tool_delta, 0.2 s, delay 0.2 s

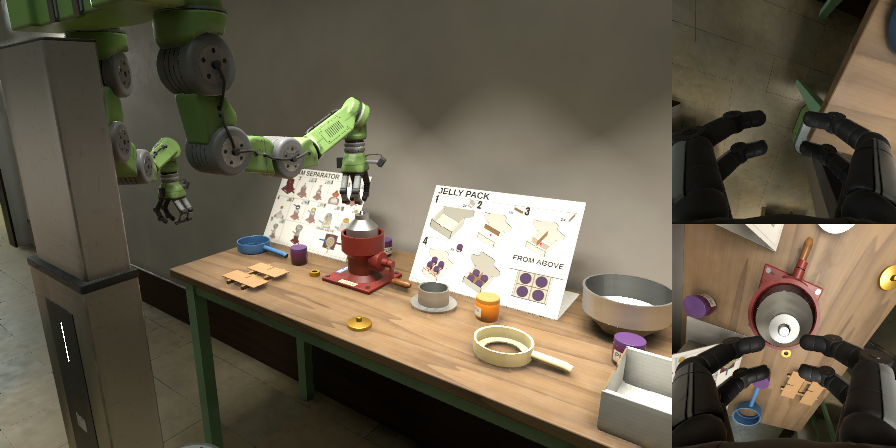R 47 329 1363, 1 100 0, -31 0 -95, 33, tips 18 -26 131, 18 24 131, -18 23 131, -18 -25 131. L -580 445 1634, 0 100 0, 91 0 -42, 36, tips 19 26 131, 18 -26 131, -18 -26 131, -18 26 131. Base. Camera 1344, -1 27 96, 100 3 0

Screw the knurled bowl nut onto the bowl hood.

R408494501500499523506t500498500i500504500m500505500r500497500 L500499500500500500500t500500499i500500500m500500500r500500500 B500500500
